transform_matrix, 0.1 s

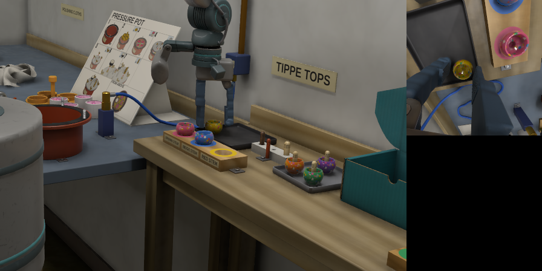R 662 -39 35, -1 0 -100, -65 76 0, 48. Camera -554 -955 442, 77 58 -28, 61 -79 5
matrix: -0.756 -0.654 -0.005 0.662 -0.654 0.756 0.000 -0.039 0.004 0.003 -1.000 0.035; gripper: 0.048

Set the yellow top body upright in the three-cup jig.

matrix: -0.756 -0.654 -0.005 0.664 -0.654 0.756 0.000 -0.040 0.004 0.003 -1.000 0.030
